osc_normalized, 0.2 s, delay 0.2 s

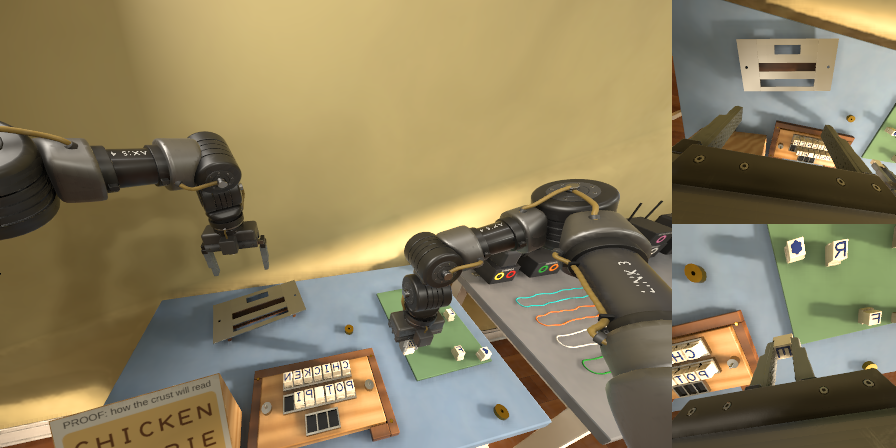R 411 -258 99, 2 -2 -100, 1 -100 2, 21. L 597 138 264, 0 0 -100, 0 -100 0, 110. Base. Camera 138 -18 661, 83 -16 -54, -19 -98 0

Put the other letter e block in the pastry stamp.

[-0.049, 0.342, 0.000, 0.000, -0.013, -0.446, 1.00, 0.000, 0.000, 0.000, 0.000, 0.000, 0.000, -1.00, 0.000, 0.000, 0.000]
